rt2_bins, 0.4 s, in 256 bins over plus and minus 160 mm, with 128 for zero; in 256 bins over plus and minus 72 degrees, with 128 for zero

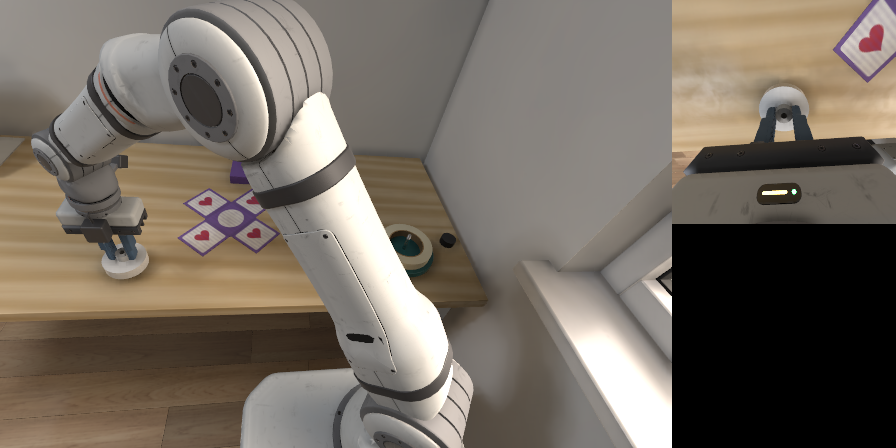R 382 452 44, 0 0 -100, 0 -100 0, 23. Camera -52 179 579, 68 -18 -71, -12 -98 14

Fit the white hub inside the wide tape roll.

0 130 97 179 128 128 128 228
